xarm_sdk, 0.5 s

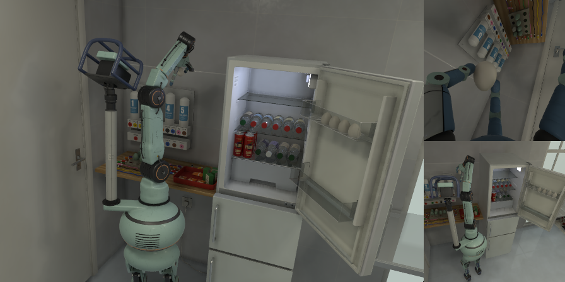R 346 -66 733, 70 21 -68, -32 95 -4, 96, tips 0 -46 146, 97 56 127, -7 7 148. Base. Camera -1503 -224 925, 95 -4 -31, -1 -100 7
arm.set_servo_cartesian([346.3, -66.3, 732.8, -176.5, 46.8, -158.6])
arm.set_gripper_position(575)
arm.move_thumb(0.0, -46.0, 146.4)
arm.move_index(96.9, 56.0, 127.3)
arm.move_middle(-7.4, 6.9, 147.6)
base.move(0.0, 0.0, 0.0)

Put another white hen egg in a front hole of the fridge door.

arm.set_servo_cartesian([331.1, -72.5, 758.2, -176.0, 47.8, -158.7])
arm.set_gripper_position(486)
arm.move_thumb(0.0, -35.8, 145.4)
arm.move_index(97.6, 56.4, 126.5)
arm.move_middle(-4.4, -3.0, 143.9)
base.move(-0.2, -0.1, 0.0)
